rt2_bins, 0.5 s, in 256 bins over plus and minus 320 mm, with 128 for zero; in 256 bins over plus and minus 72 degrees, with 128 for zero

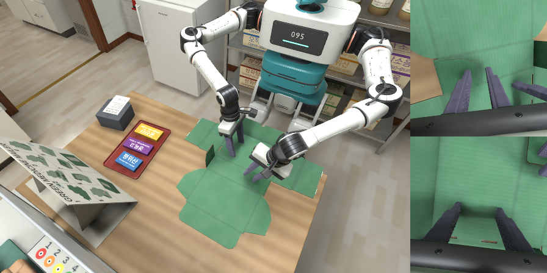R 497 -50 817, 0 21 -98, 100 2 0, 68. L 597 58 833, 1 -37 -93, 2 -93 37, 28. Base. Camera 1057 178 1620, -52 -36 -77, -53 85 -4

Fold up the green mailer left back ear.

0 128 128 128 128 128 128 119 129 131 128 138 128 128 184 128 128 128
